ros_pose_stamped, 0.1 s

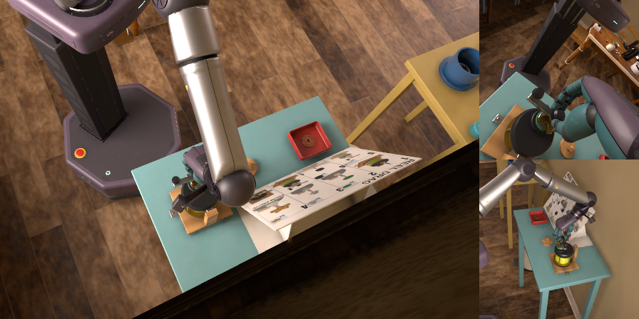R 525 -179 999, 0 -1 -100, -90 44 0, 15, tips 11 32 123, 23 57 124, 6 66 125, -10 43 56, -22 42 50. Base. Camera 687 -430 1891, -10 36 -93, 83 55 12
pose: {position: {x: 0.5247, y: -0.1787, z: 0.9987}, orientation: {x: 0.528, y: -0.849, z: 0.002, w: 0.003}}
gripper: {position: 0.0147}
thumb: {thumb_x: 0.0105, thumb_y: 0.0317, thumb_z: 0.1233}
index: {index_x: 0.0227, index_y: 0.0573, index_z: 0.1240}
middle: {middle_x: 0.0057, middle_y: 0.0655, middle_z: 0.1249}
ring: {ring_x: -0.0101, ring_y: 0.0432, ring_z: 0.0557}
little: {little_x: -0.0220, little_y: 0.0422, little_z: 0.0505}
base: {forward: 0.0000, left: 0.0000, turn_left: 0.000}

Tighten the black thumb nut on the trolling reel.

pose: {position: {x: 0.5266, y: -0.1760, z: 0.9998}, orientation: {x: 0.528, y: -0.849, z: 0.004, w: -0.001}}
gripper: {position: 0.0002}
thumb: {thumb_x: 0.0205, thumb_y: 0.0627, thumb_z: 0.1093}
index: {index_x: 0.0209, index_y: 0.0475, index_z: 0.1202}
middle: {middle_x: 0.0051, middle_y: 0.0482, middle_z: 0.1177}
ring: {ring_x: -0.0102, ring_y: 0.0434, ring_z: 0.0556}
little: {little_x: -0.0216, little_y: 0.0422, little_z: 0.0504}
base: {forward: 0.0002, left: -0.0001, turn_left: 0.000}
